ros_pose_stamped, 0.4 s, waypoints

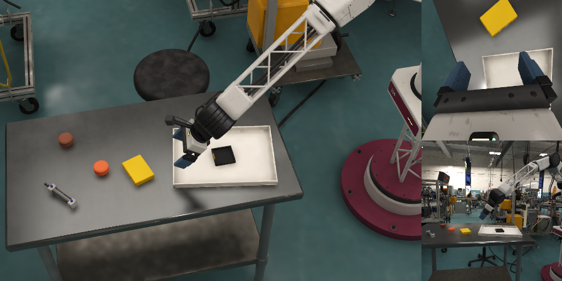R 1081 258 152, 57 -14 -81, -14 -99 8, 94. Camera 1247 1408 1606, -14 -62 -77, -98 21 1
pose: {position: {x: 1.0805, y: 0.2581, z: 0.1522}, orientation: {x: 0.950, y: -0.055, z: 0.302, w: 0.058}}
gripper: {position: 0.0940}

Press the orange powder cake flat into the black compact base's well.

pose: {position: {x: 1.2167, y: 0.2078, z: 0.1120}, orientation: {x: 0.907, y: -0.129, z: 0.394, w: 0.078}}
